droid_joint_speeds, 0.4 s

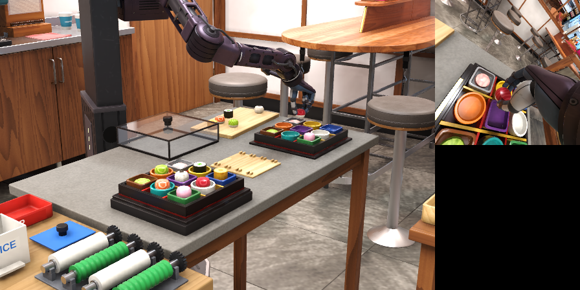R joints 6 56 -19 87 64 -42 -13, 456 -361 94, 0 0 -100, 96 29 0, 26, tips 13 20 104, 20 59 105, 5 58 105, -8 34 52, -18 34 47. Torso joints 830. Base. Camera -462 -1998 607, 34 88 -32, 93 -36 -1

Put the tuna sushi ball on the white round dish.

[0.41, -0.08, 0.03, -0.93, 0.68, -0.14, -1.03, 0.86, 0.000, 0.000, 0.000, 0.000, 0.000, 0.000, 0.000, 0.000, 0.000, 0.000, 0.000, 0.000, 0.000, 0.000, 0.000, 0.000, 0.000, 0.000, 0.000]
